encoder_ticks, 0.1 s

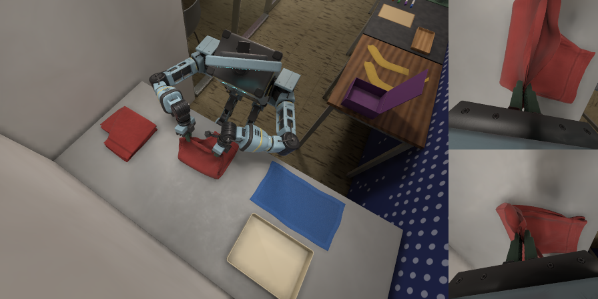R joints 122 26 -69 94 -95 95 -25, 565 -72 922, 17 21 -96, -99 0 -17, 6. L joints 124 30 -70 96 86 -97 -27, 567 106 929, 18 -17 -97, -98 1 -18, 6. Torso joints 282. Base. Camera 944 323 1907, -39 -18 -90, -50 87 4
3441,2341,1263,3117,968,3132,1769,6,3460,2387,1255,3136,3027,949,1745,6,282,0,0,2048

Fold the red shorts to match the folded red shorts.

3441,2340,1263,3112,968,3132,1765,6,3460,2386,1254,3131,3027,949,1742,5,282,-4,0,2049
